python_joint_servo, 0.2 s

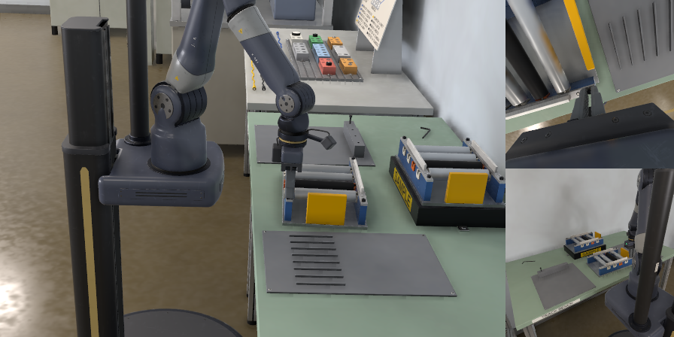R joints 37 26 111 0 43 -32, 332 -203 76, 0 0 -100, -8 -100 0, 8. Torso joints 523. Base. Camera 184 -1636 756, 4 92 -40, 100 -3 4
arm.servo_j([0.638, 0.451, 1.939, -0.004, 0.748, -0.551])
arm.gripper.move(0.008)
torso.move(0.523)
base.move(0.000, 0.000, 0.000)

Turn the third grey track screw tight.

arm.servo_j([0.636, 0.458, 1.937, -0.006, 0.746, -0.051])
arm.gripper.move(0.000)
